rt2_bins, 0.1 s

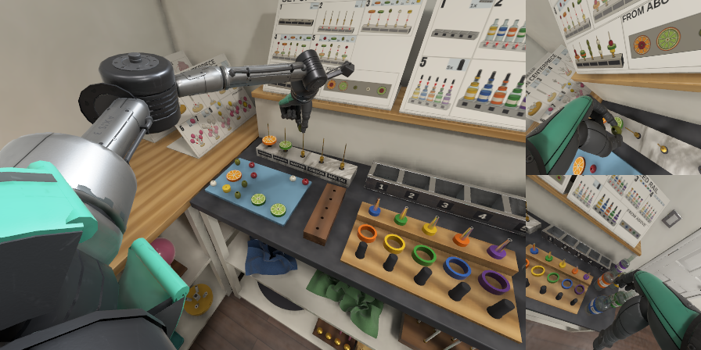R 441 -177 282, 0 0 -100, 100 0 0, 96, tips 15 -12 123, 21 106 124, 4 106 125, -13 107 122, -28 104 102. L 652 396 160, 6 -4 -100, -53 -85 0, 5, tips 15 -33 124, 15 -62 125, 6 -44 69, -10 -41 61, -21 -40 55. Base. Head 41 35. Camera 125 57 515, 53 53 -66, 65 -76 -9

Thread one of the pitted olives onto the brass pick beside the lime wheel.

0 128 128 128 128 128 128 0 128 128 128 128 128 128 128 128 128 128 128 128 128 128 128 130 128 126 128 128 128 255 128 128 128 128 128 128 128 128 128 128 128 128 128 128 128 128 128 128 128 128
